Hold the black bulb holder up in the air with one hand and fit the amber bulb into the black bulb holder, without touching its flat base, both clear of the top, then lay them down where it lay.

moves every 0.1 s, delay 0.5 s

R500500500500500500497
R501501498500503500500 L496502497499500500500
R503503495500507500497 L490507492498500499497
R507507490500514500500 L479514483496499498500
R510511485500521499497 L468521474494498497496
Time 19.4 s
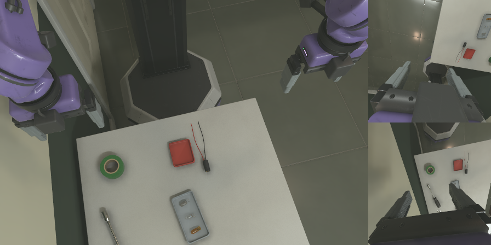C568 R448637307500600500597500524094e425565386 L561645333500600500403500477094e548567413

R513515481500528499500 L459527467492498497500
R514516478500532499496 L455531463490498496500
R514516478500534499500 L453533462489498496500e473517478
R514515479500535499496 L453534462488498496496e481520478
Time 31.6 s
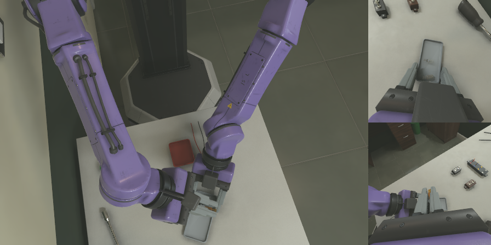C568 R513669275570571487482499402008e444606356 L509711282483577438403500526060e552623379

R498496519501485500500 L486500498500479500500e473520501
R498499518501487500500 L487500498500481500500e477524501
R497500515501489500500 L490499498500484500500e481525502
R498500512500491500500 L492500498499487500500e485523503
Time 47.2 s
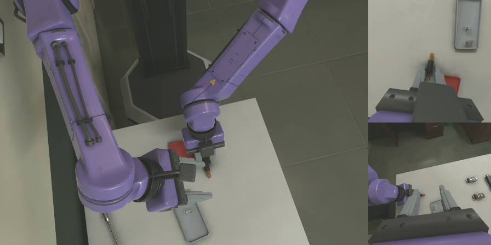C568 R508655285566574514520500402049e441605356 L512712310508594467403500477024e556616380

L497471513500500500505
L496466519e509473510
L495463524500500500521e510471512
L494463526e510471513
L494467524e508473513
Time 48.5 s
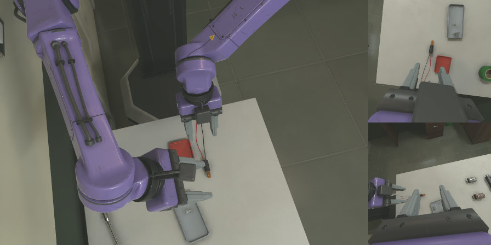C568 R507655286566574514520500402049e441605356 L509690323508594466403500478050e562598388

hold
hold
hold
hold
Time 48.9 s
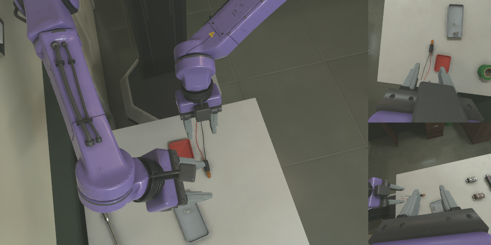C568 R507655285566574514520500402049e441605356 L508689323508594466403500478050e562598388

hold
hold
hold
hold
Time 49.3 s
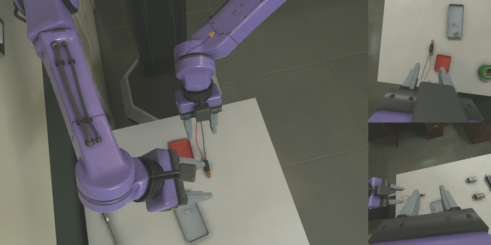C568 R508655285566574514520500402049e441605356 L508689323508594466403500478050e562598388

hold
hold
hold
hold
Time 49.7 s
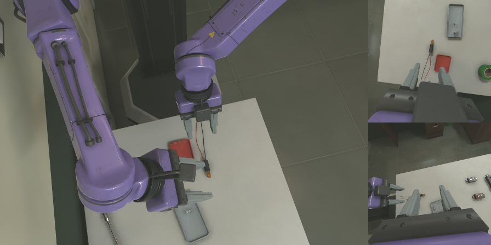C568 R508655285566574514520500402049e441605356 L508689323508594466403500478050e562598388

done
